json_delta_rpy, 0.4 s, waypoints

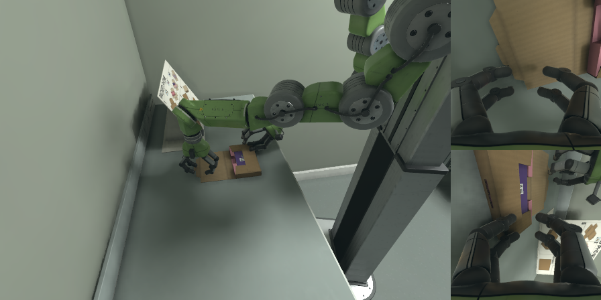R 406 -65 55, 80 21 -57, 55 15 82, 31, tips 18 -23 146, 18 24 147, -18 24 146, -18 -20 146. L 569 84 23, -6 -1 -100, -100 4 6, 45, tips 18 33 135, 18 -28 130, -18 -27 130, -18 28 130. Base. Camera 346 710 643, 15 -76 -63, -99 -15 -5

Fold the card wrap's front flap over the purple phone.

{"right": {"position": {"x": 2.3, "y": 1.2, "z": -6.5}, "rotation": {"roll": 0.3, "pitch": -0.4, "yaw": 0.0}, "grip": 0.32, "thumb": {"thumb_x": 0.0, "thumb_y": -9.0, "thumb_z": 2.0}, "index": {"index_x": 0.0, "index_y": 0.3, "index_z": 0.1}, "middle": {"middle_x": 0.0, "middle_y": -0.3, "middle_z": 0.7}, "ring": {"ring_x": 0.0, "ring_y": -15.8, "ring_z": 2.7}}, "left": {"position": {"x": 5.3, "y": 4.9, "z": -14.0}, "rotation": {"roll": 0.4, "pitch": 0.3, "yaw": 17.8}, "grip": 0.34, "thumb": {"thumb_x": 0.0, "thumb_y": -2.9, "thumb_z": -5.0}, "index": {"index_x": 0.0, "index_y": -1.7, "index_z": -0.1}, "middle": {"middle_x": 0.0, "middle_y": -2.7, "middle_z": 0.4}, "ring": {"ring_x": 0.0, "ring_y": 2.9, "ring_z": 0.9}}, "base": {"forward": 0.4, "left": 0.0, "turn_left": 0.0}}
